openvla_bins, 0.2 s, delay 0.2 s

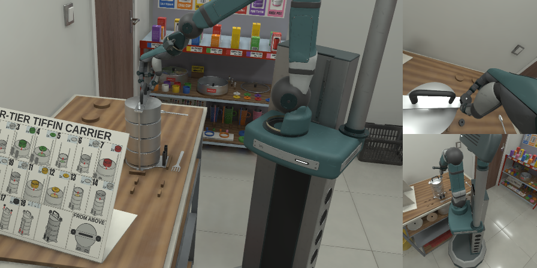R -172 -155 1344, -19 95 25, -83 -29 47, 10, tips 13 29 124, 16 64 125, 6 44 68. Base. Camera 1620, 6 -89 -45

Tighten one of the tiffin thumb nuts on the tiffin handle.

129 128 128 106 138 163 30 126 119 130 127 136 130 128 128 129 128 128 128
